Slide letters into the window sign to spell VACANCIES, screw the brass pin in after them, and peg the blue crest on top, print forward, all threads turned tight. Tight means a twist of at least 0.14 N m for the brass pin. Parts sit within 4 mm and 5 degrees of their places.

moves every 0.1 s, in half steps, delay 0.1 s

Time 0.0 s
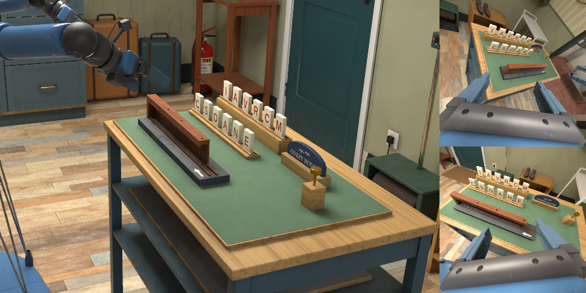C522 R468616632562558552576472441094e361587641 L418615742582550472493460408094e299586722

hold
B501498497
B505493490
B510485481
B516477472
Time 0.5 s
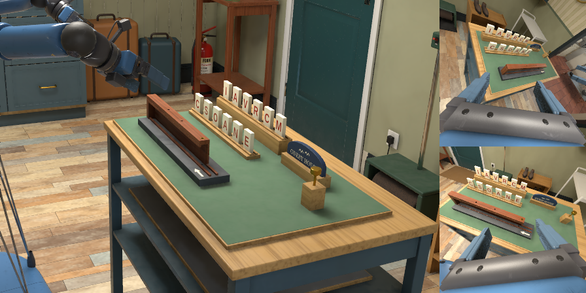C522 R469615627564558550573472438094e364587638 L422615738581550469490460409094e304586722

B520470463
B524464455
B527458448
B529453442
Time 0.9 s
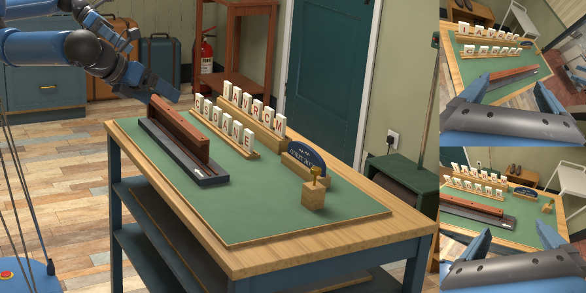C522 R479616599570558541565472429094e375587624 L448615715576550459478460411094e327586715

B531450437
B533447433
B534444431
B535443429
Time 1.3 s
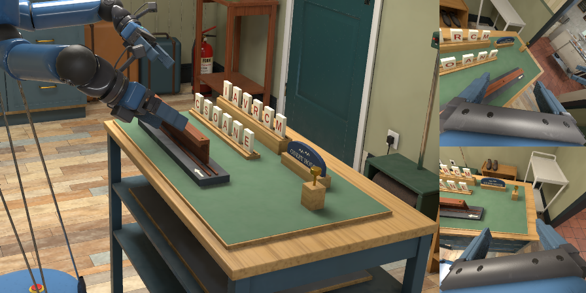C522 R485616554577558526549472417094e389587601 L478615675566550444460460417094e360586700

B535443428
B535444429
B534445432
B532448436
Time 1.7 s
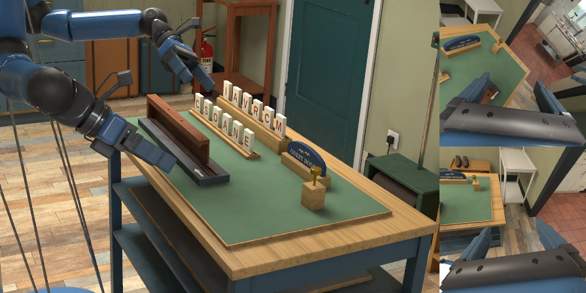C522 R481616506581558508529472408094e397587573 L501615625552550431443460428094e391586676

B529452441
B527457446
B524463453
B521470460
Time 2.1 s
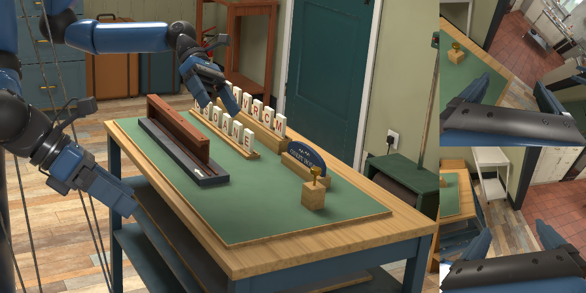C522 R470616470581558495513473405094e399587551 L511615584540550423431461439094e411586653

B516476468
B512483478
B507490487
hold
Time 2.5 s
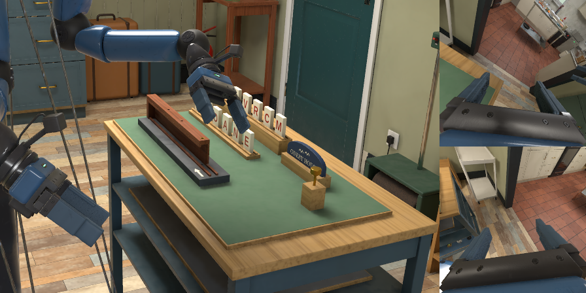C522 R464616456580558489506473404094e399587541 L513615566534550420427461444094e418586642

hold
hold
hold
hold
